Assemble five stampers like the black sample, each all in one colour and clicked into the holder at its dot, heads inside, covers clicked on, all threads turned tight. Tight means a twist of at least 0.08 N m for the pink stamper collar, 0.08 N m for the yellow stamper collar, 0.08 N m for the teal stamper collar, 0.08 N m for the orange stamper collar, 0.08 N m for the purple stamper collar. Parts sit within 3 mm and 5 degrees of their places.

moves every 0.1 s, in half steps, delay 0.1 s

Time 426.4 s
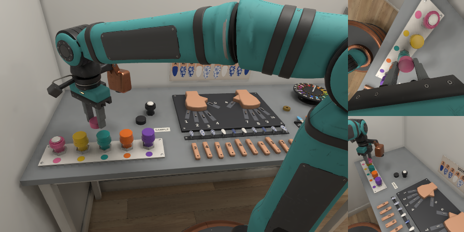C536 R439601374501600500415500553040

R339532474499484503500
R376538480499488503500
R415542485
R454534491
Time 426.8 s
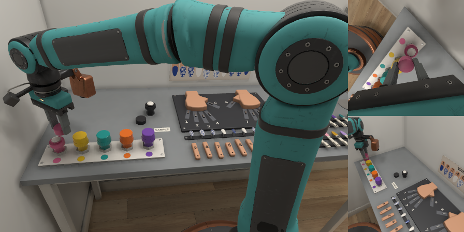C536 R417606371500600500411500546040

R478520495
hold
hold
hold
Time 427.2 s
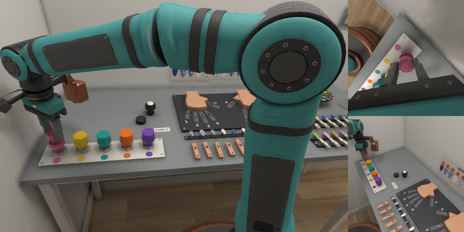C536 R414609370500600500411500546040

hold
R502508499
R503516501
R503522501
R503522501
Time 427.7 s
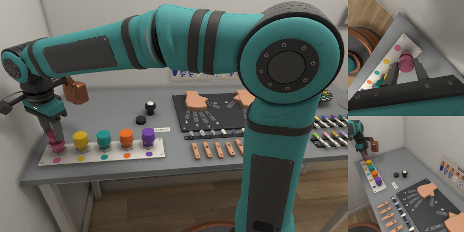C536 R414611370500600500411500546040

R502524499
R502524499
R502526499
R502530499502500499500
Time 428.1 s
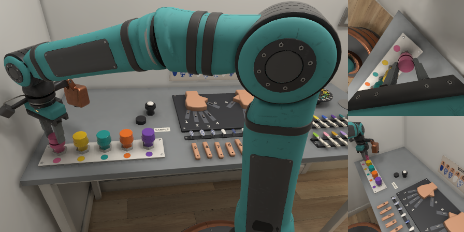C536 R414614370500600500411500546040

R502524499
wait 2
R502516499
R502506499
R502500499
R502494499
R502492499
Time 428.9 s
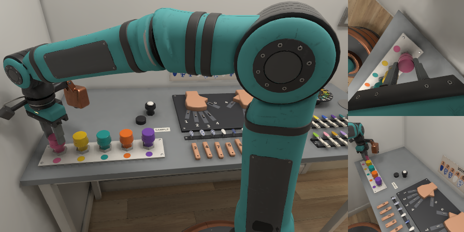C536 R414614370500600500411500546040

hold
hold
hold
R502492499500500500520
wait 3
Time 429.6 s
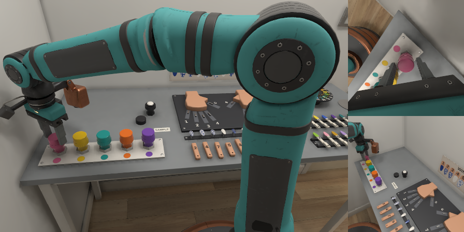C536 R414613370500600500411500546060

R502490499
R502476499
R502452499
R503424498
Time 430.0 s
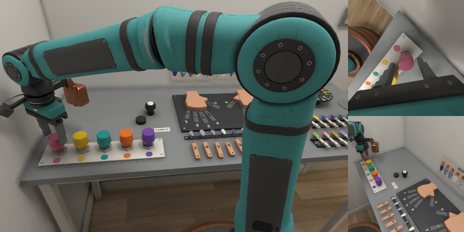C536 R414611371500600500411500546060

R501402497
R502390496
R501398497
R502414499
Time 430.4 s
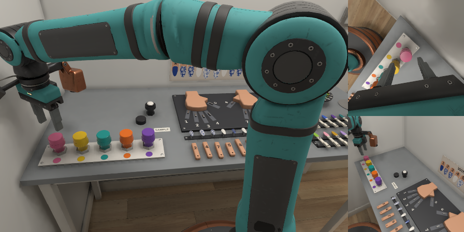C536 R414596370500600500411500546060

R502440499
R502464499
hold
hold
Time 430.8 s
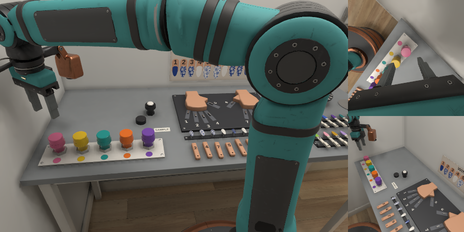C536 R414588370500600500411500546060

hold
hold
hold
hold
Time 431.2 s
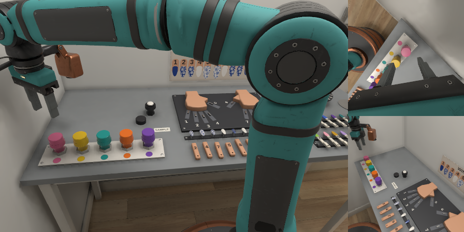C536 R414588370500600500411500546060

hold
hold
hold
hold
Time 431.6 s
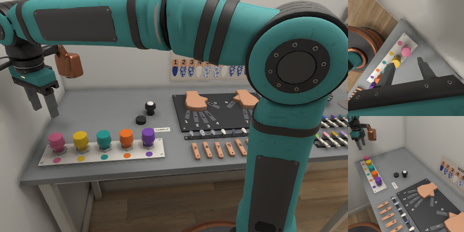C536 R414588370500600500411500546060

done
